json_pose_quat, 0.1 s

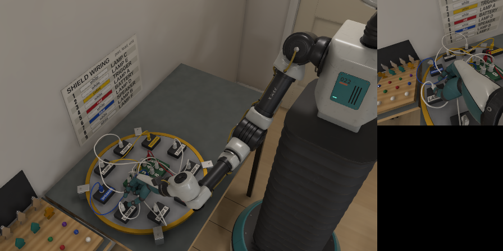R 573 -468 106, 68 -36 -63, -44 -90 3, 11, tips 15 28 124, 15 65 126, 7 44 73, -10 40 66, -22 40 59. Base. Camera 984 71 1142, -56 -40 -72, -58 82 0
{"arm": {"position": [0.573, -0.468, 0.106], "rotation": [0.113, 0.881, -0.199, 0.413], "gripper": 0.011, "thumb": [0.015, 0.028, 0.124], "index": [0.015, 0.065, 0.126], "middle": [0.007, 0.044, 0.073], "ring": [-0.010, 0.040, 0.066], "little": [-0.022, 0.040, 0.059]}, "base": [0.000, 0.000, 0.000]}

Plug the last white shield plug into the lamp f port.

{"arm": {"position": [0.567, -0.464, 0.147], "thumb": [0.015, 0.028, 0.125], "index": [0.015, 0.065, 0.125], "little": [-0.021, 0.040, 0.058]}}
